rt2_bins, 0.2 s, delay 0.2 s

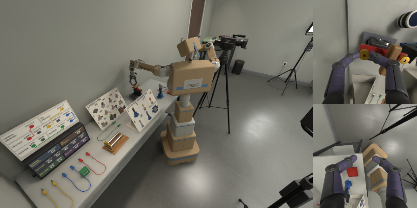R 477 -243 1126, 0 0 -100, -78 -63 0, 38, tips 0 -28 146, 0 27 146. L 414 569 1016, 0 0 -100, -57 -82 0, 19, tips 0 17 145, 0 -18 146. Base. Camera -1280 602 2033, 76 -15 -63, -20 -98 0

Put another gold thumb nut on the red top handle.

0 128 128 128 128 128 128 178 128 128 128 128 128 128 128 128 127 128 128 158 248 128 128 128 128 128 128 128 128 128
